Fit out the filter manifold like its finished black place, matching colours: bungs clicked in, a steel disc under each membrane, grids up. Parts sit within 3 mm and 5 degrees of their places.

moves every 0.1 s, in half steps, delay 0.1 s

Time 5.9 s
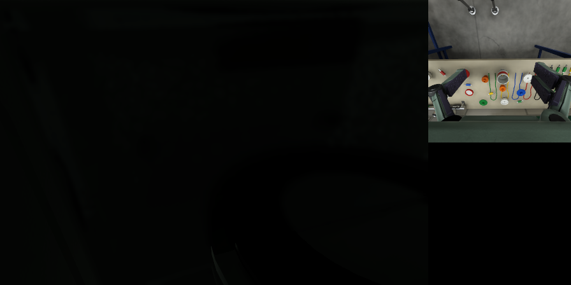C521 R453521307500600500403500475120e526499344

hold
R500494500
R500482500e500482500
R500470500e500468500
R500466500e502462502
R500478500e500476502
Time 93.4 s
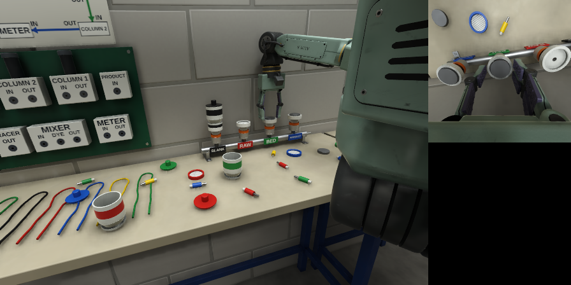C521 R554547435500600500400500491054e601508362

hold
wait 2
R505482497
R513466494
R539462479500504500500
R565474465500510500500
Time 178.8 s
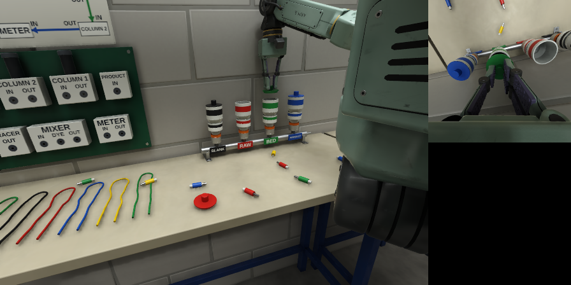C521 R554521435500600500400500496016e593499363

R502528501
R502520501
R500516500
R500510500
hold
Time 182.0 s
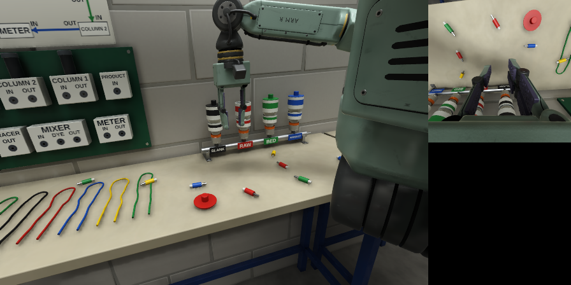C521 R510538376501600500402501482034e596496360

R438540416499494502500e452522541
R437546418497494501500
R444558428497494501500
R453572438499494502500e448540542
R470572458499496502500e461554540
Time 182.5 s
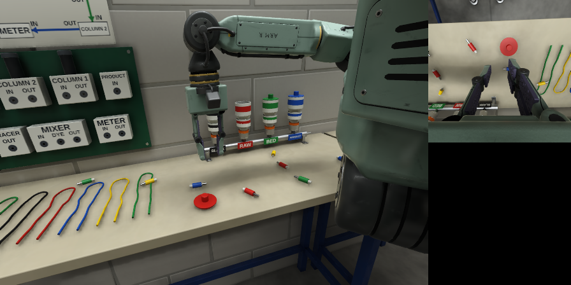C521 R495551355501600500403501477034e583501369

R481570475499496502500
R492550491
R497530495500498500500
R500514500
hold
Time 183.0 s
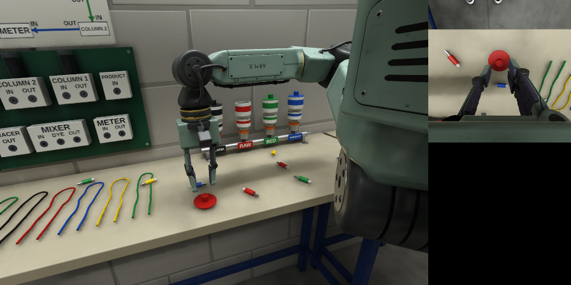C521 R492564350500600500403501474034e579507373

hold
R500498500
hold
hold
R500512500
R500526500
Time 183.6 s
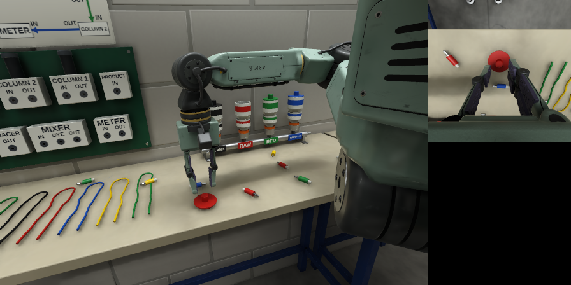C521 R492565351500600500403500474034e579508373

R502534501
R502536501
R500530500
R500518500
R500508500
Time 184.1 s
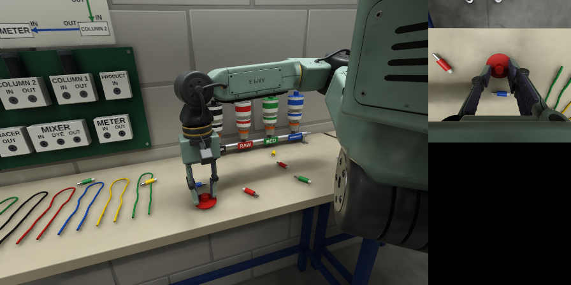C521 R492573351500600500403500474034e579511374

hold
hold
R500500500
R500500500500500500477
hold
hold
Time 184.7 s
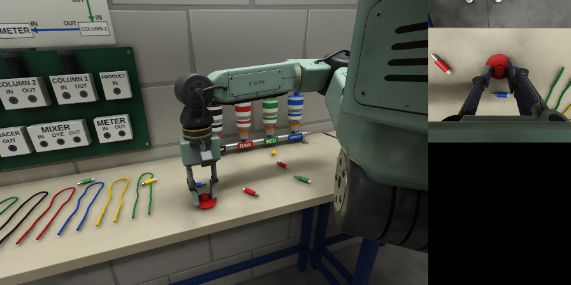C521 R492574351500600500403500474026e579511374

hold
hold
hold
hold
R500500500500500500494
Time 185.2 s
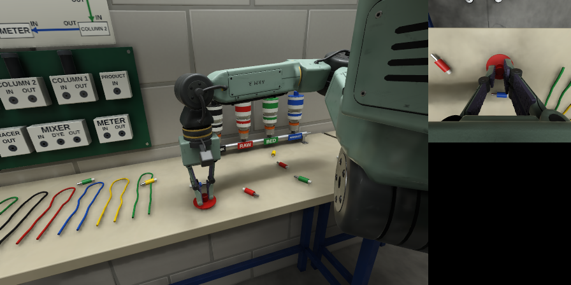C521 R492574351500600500403500474016e579511374

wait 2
R502496501
R503480503
R505462510
R511442529
R521428549
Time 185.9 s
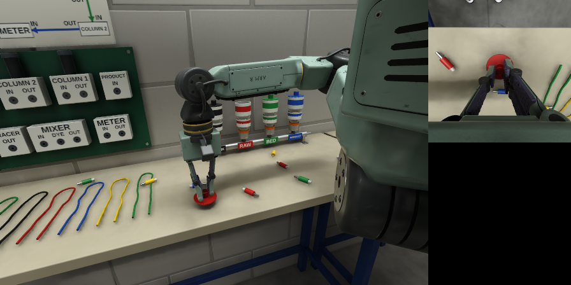C521 R493568352500600500403500474015e581509373

R532422568
R537428578
R539436585
R540438587
R540438587
